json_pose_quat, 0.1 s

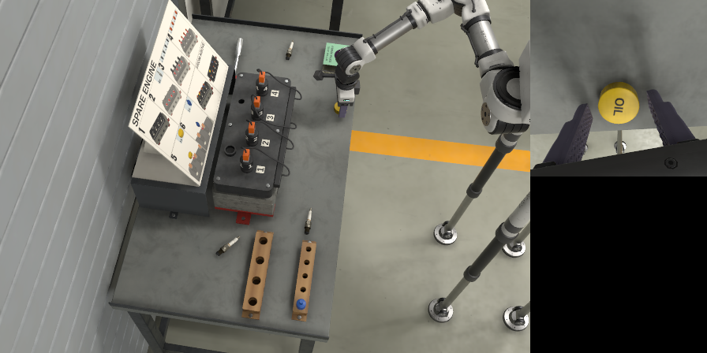R 651 -186 24, 0 0 -100, 17 -99 1, 60. Base. Camera 704 1016 1681, 8 -48 -87, -99 -16 0
{"arm": {"position": [0.651, -0.186, 0.024], "rotation": [0.003, 0.996, 0.086, 0.002], "gripper": 0.060}, "base": [0.000, 0.000, 0.000]}

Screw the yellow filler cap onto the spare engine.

{"arm": {"gripper": 0.020}}
